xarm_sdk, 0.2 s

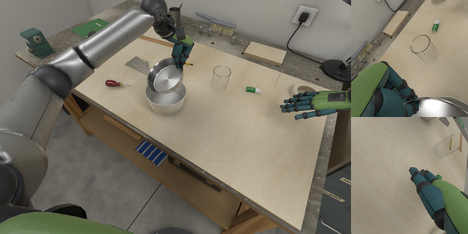R 664 -252 933, 15 -13 -98, 7 99 -12, 28, tips 55 104 74, 27 143 97, 5 151 105, -17 145 98, -40 122 85. L 645 247 1028, -7 5 -100, -86 50 8, 0, tips 14 -32 124, 20 -44 123, 4 -44 123, -13 -46 122, -28 -49 109. Camera 118 31 1444, 55 25 -79, 41 -91 0
right.set_servo_cartesian([664.4, -251.6, 933.1, -172.8, 9.3, 177.0])
right.set_gripper_position(247)
right.move_thumb(55.1, 104.2, 74.1)
right.move_index(27.1, 143.3, 96.8)
right.move_middle(4.6, 150.8, 105.5)
right.move_ring(-17.2, 145.0, 97.7)
right.move_little(-39.8, 122.4, 85.1)
left.set_servo_cartesian([644.9, 247.0, 1028.3, 175.4, 0.3, -120.1])
left.set_gripper_position(0)
left.move_thumb(14.5, -32.3, 123.5)
left.move_index(20.3, -43.5, 123.2)
left.move_middle(4.2, -43.8, 123.3)
left.move_ring(-12.7, -46.5, 121.9)
left.move_little(-27.5, -48.7, 109.4)

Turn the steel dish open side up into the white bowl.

right.set_gripper_position(248)
right.move_thumb(55.2, 104.2, 74.0)
right.move_index(27.0, 143.2, 97.0)
right.move_middle(4.3, 154.2, 100.8)
right.move_ring(-17.2, 145.1, 97.6)
right.move_little(-40.1, 122.7, 85.1)
left.set_servo_cartesian([648.2, 247.6, 1015.8, 176.1, 2.1, -119.1])
left.move_thumb(19.3, -63.0, 110.2)
left.move_index(18.8, -29.2, 116.1)
left.move_middle(5.6, -36.2, 118.7)
left.move_little(-27.0, -49.1, 109.4)
